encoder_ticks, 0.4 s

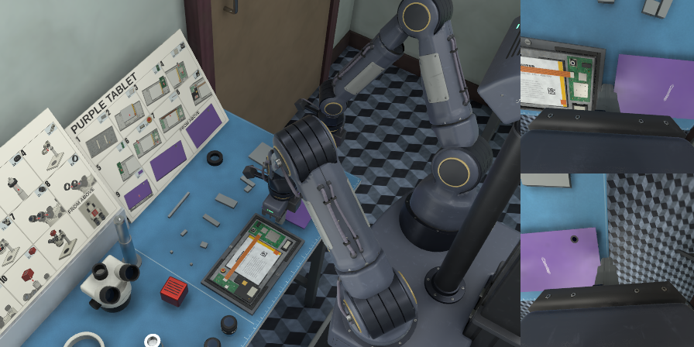R joints 2 36 -2 117 -38 31 27, 399 -224 827, 0 0 -100, 5 -100 0, 0. L joints -32 51 -6 109 -25 33 53, 389 14 827, 0 0 -100, 4 -100 0, 0. Torso joints 513. Base. Camera -15 768 2161, 31 -51 -80, -84 -55 2
2076,2456,2022,3384,1610,2400,2355,0,1680,2624,1980,3289,1768,2420,2650,0,513,0,0,2048

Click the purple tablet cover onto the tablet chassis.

2069,2469,2015,3384,1604,2387,2365,0,1678,2636,1978,3286,1767,2410,2654,0,513,0,0,2048
